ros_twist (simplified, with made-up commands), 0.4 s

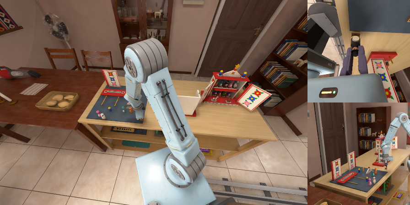R 442 107 97, -1 -16 -99, 99 -14 1, 13. Base. Head -19 49. Camera 14 160 710, 62 -21 -76, -32 -95 0

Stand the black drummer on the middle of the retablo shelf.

twist: {linear: {x: 0.010, y: -0.062, z: 0.131}, angular: {x: 0.14, y: -0.05, z: -0.46}}
gripper: {position: 0.000}
cmd_vel: {linear: {x: 0.000, y: 0.000}, angular: {z: 0.000}}
head: {pan: 0.00, tilt: 0.00}
